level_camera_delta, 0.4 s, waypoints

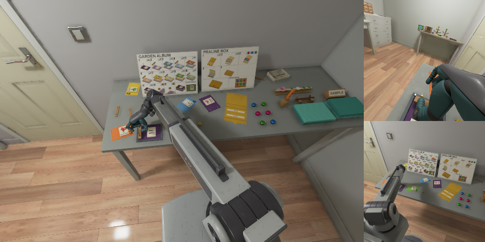R -246 795 480, 0 91 -41, -99 -4 -11, 18, tips 17 21 106, 17 74 105, 7 33 78, -8 29 72, -15 31 61. Base. Camera 864, 0 82 57, 100 0 0

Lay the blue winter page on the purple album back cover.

R499494500500500500509t499495501i499505502m499503509r499502506l498501506 B500500500
